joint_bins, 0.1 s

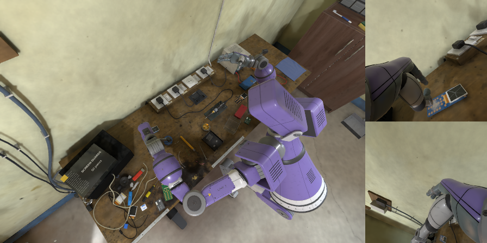R joints 83 39 -9 116 93 -47 78, 571 -89 979, -9 98 17, 99 10 -3, 96, tips 15 -12 123, 21 106 124, 4 106 125, -13 107 122. L joints 81 78 -37 93 81 -33 -1, 652 429 707, 37 -6 -93, -91 16 -37, 7, tips 19 -36 109, 15 -73 129, 6 -44 74, -10 -40 66. Torso joints 137. Camera 265 573 1618, 29 -34 -90, -66 -75 7

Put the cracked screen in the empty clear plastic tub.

128 128 128 128 128 128 128 255 128 128 128 128 128 128 128 128 128 128 128 128 128 128 128 128 128 128 128 176 128 132 127 128 126 127 128 128 128 128 128 128 128
